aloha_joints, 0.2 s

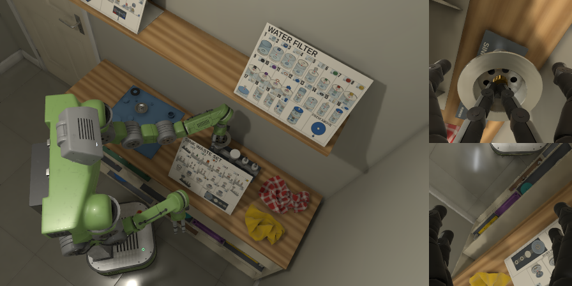R joints -11 -54 94 79 105 164 27, 361 -141 201, 1 0 -100, 0 100 0, 126, tips 18 -74 147, 18 74 147, -18 74 147, -18 -74 147. L joints 8 44 15 48 129 136 9, 657 277 169, 0 0 -100, 38 93 0, 124, tips 18 71 147, 18 -69 147, -18 -11 156, -18 2 154. Torso joints 778. Base. Camera 274 -549 1775, 19 43 -88, 97 -20 12
[0.137, 0.765, 0.262, 0.837, 2.255, 2.366, 0.159, 0.98, 0.018, 0.071, 0.147, 0.018, -0.069, 0.147, -0.018, -0.011, 0.156, -0.018, 0.002, 0.154, -0.199, -0.936, 1.632, 1.372, 1.839, 2.867, 0.468, 1.00, 0.018, -0.074, 0.147, 0.018, 0.074, 0.147, -0.018, 0.074, 0.147, -0.018, -0.074, 0.147, 0.778, 0.000, 0.000, 0.000]

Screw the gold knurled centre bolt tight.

[0.148, 0.797, 0.268, 0.745, 2.310, 2.285, -0.284, 0.99, 0.018, 0.071, 0.146, 0.018, -0.069, 0.147, -0.018, -0.007, 0.155, -0.018, 0.000, 0.154, -0.199, -0.930, 1.634, 1.363, 1.838, 2.868, 0.467, 1.00, 0.018, -0.074, 0.147, 0.018, 0.074, 0.147, -0.018, 0.074, 0.147, -0.018, -0.074, 0.147, 0.777, 0.000, 0.000, 0.000]
